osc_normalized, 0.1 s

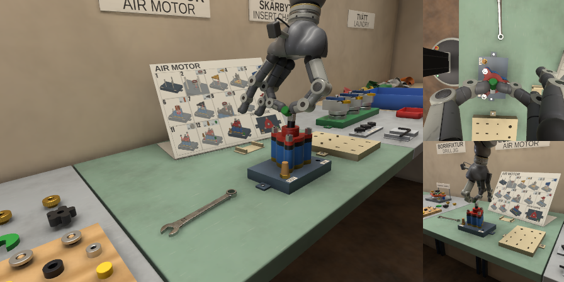R 479 -23 147, 0 27 -96, 100 0 0, 11, tips 0 -19 157, 30 96 175, 0 15 160, -30 98 175. Base. Camera 160 424 250, 76 -58 -28, -62 -78 -7

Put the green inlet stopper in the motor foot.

[0.000, 0.000, 0.000, -0.062, 0.010, 0.003, 1.00, 0.000, 0.000, 0.000, 0.000, 0.000, 0.000, 0.000, -0.010, -0.008, 0.000, 0.000, 0.000, 0.000, 0.000, 0.000]
